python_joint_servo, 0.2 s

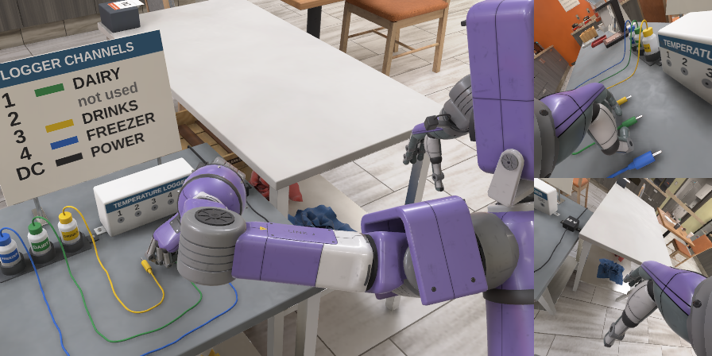R joints 151 20 -75 128 -87 104 -73, 375 18 190, -12 0 -99, 99 0 -12, 96, tips 15 -12 123, 21 106 124, 4 106 125, -13 107 122. L joints -6 104 29 104 64 -92 136, 460 528 8, 13 4 -99, 28 -96 0, 15, tips 17 -26 106, 17 -68 107, 6 -44 75, -10 -40 67. Torso joints 230. Base. Camera -419 594 844, 77 -24 -59, -29 -96 1
right.servo_j([2.643, 0.351, -1.314, 2.229, -1.527, 1.807, -1.271])
right.gripper.move(0.096)
right.move_thumb(0.015, -0.012, 0.123)
right.move_index(0.021, 0.106, 0.124)
right.move_middle(0.004, 0.106, 0.125)
right.move_ring(-0.013, 0.107, 0.122)
left.servo_j([-0.104, 1.816, 0.508, 1.821, 1.109, -1.602, 2.368])
left.gripper.move(0.015)
left.move_thumb(0.017, -0.026, 0.106)
left.move_index(0.017, -0.068, 0.107)
left.move_middle(0.006, -0.044, 0.075)
left.move_ring(-0.010, -0.040, 0.067)
torso.move(0.230)
base.move(0.000, 0.000, 0.000)

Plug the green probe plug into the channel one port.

left.servo_j([-0.127, 1.833, 0.508, 1.808, 1.118, -1.584, 2.387])
left.move_thumb(0.018, -0.026, 0.106)
left.move_index(0.017, -0.068, 0.108)
left.move_middle(0.007, -0.044, 0.074)
